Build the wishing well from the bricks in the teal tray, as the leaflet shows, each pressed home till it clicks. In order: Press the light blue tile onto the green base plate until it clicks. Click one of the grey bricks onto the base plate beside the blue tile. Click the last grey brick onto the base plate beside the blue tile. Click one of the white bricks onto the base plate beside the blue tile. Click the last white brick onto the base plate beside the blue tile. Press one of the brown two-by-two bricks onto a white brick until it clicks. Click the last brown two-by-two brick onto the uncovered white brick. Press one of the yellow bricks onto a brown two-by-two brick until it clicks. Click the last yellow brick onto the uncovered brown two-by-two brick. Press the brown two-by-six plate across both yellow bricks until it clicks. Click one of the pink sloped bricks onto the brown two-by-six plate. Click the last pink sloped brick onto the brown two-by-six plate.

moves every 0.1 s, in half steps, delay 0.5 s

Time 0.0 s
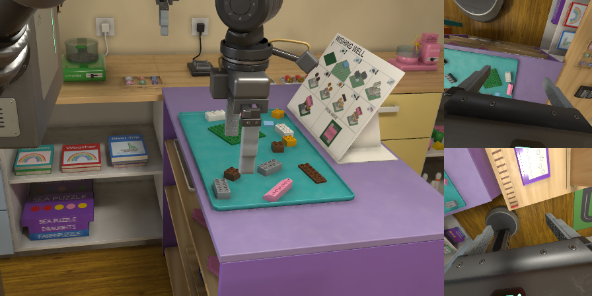C527 R506587417500600500516500401110e463507374 L455596629500600500484500599110e395506633

hold
R500494500 L500494500
R500480500e500482500 L500480500e500482500
R500464500e500464500 L500464500e500464500
R500456500e500456500 L500458500e501456502
R499462498e502460499 L497462499e501460502
R500476500e502472499 L500474500e501472502
L500490500
R500500500
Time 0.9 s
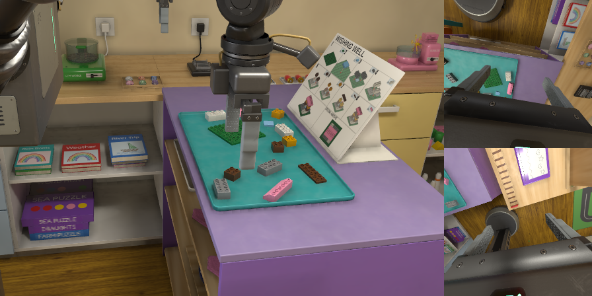C527 R506584417500600500516500401110e463506374 L455593629500600500484500599110e395505633

hold
hold
hold
B501500497
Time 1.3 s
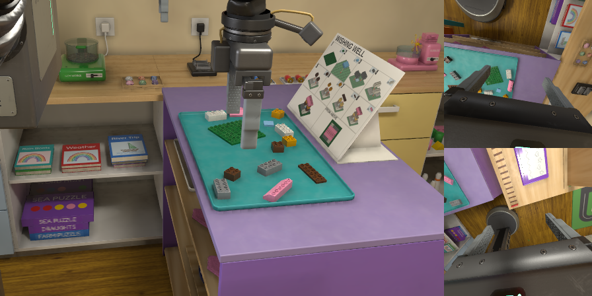C527 R506577417500600500516500401110e463498374 L455586629500600500484500599110e395497633

B505500486
B511500470
R503502496 L505500497 B517499454
L509500496 B521499442
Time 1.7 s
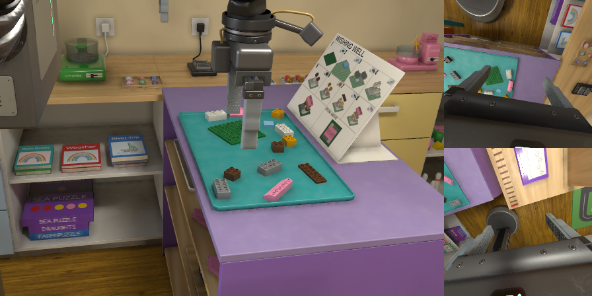C527 R506577417500600500516500401110e463498374 L455586629500600500484500599110e395497633

B524499434
R500500496 L503500496 B526498430
B526498429
B524499436
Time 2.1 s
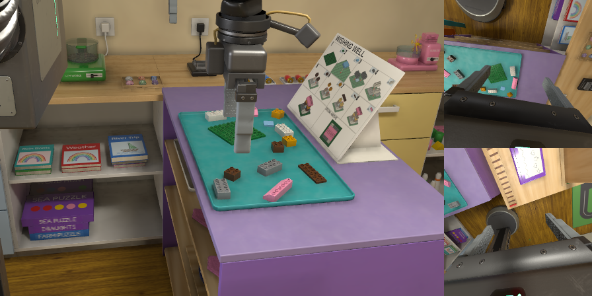C527 R504577411500600500510500401110e460498371 L465586626500600500490500599110e403497633

B521499446
B516499456
R499498503 B510499470
R497498504 L496498504 B504500488
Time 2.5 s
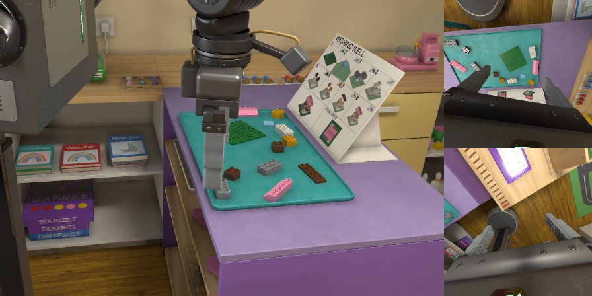C527 R498577391500600500493500400110e446498359 L497586609500600500507500600110e440497626

R498498505 L492498506
hold
L499500503
R502500499
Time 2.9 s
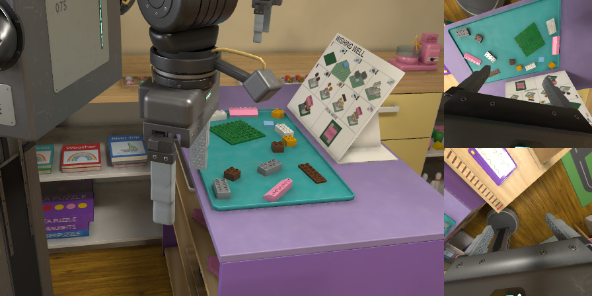C527 R488577372500600500475500403110e432498350 L527586586499600500525500597110e471496615

hold
hold
hold
hold
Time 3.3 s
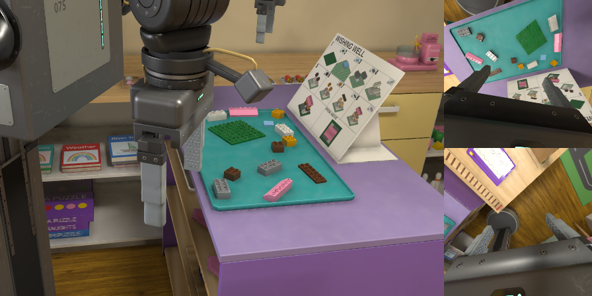C527 R487577371500600500475500403110e430498349 L527586586500600500526500597110e474497613

hold
hold
hold
L499500503
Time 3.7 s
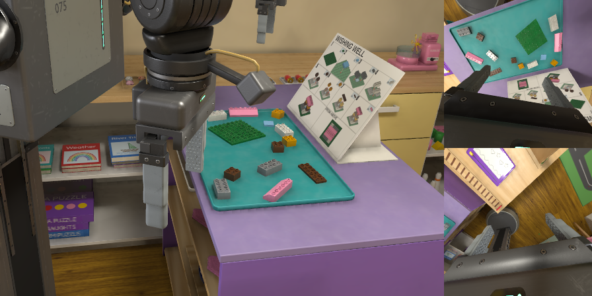C527 R488577371500600500475500403110e430498350 L527586586500600500526500597110e474497613

L498500510499496498500
L497500517499494498500
L496500522499492498500
L494500528496490497500e477504516
